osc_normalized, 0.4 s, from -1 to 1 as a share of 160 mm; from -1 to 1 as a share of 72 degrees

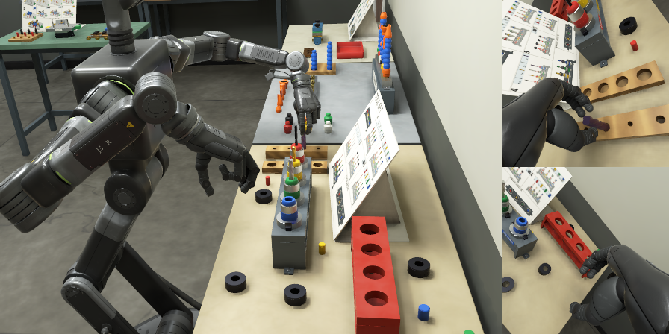R 332 -449 342, 0 0 -100, 94 34 0, 48, tips 15 15 124, 24 78 125, 6 79 126, -10 41 66, -21 39 60. L 424 358 103, 0 0 -100, -33 94 0, 24, tips 15 -28 124, 24 -67 125, 6 -67 125, -10 -40 66, -21 -39 59. Base. Camera 531 -1297 832, -16 87 -46, 99 14 -7

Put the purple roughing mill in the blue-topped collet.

[0.000, 0.000, 0.000, 0.000, 0.000, 0.000, 0.00, 0.000, 0.000, 0.000, 0.000, 0.000, 0.000, 0.000, 0.000, 0.000, 0.000, 0.000, 0.000, 0.000, 0.000, 0.000, 0.001, 0.001, -0.030, 0.000, 0.000, 0.000, 0.80, 0.001, -0.033, 0.000, 0.000, 0.039, 0.000, 0.000, 0.033, 0.000, 0.000, 0.000, 0.000, 0.000, 0.000, 0.000, 0.000, 0.000, 0.000]
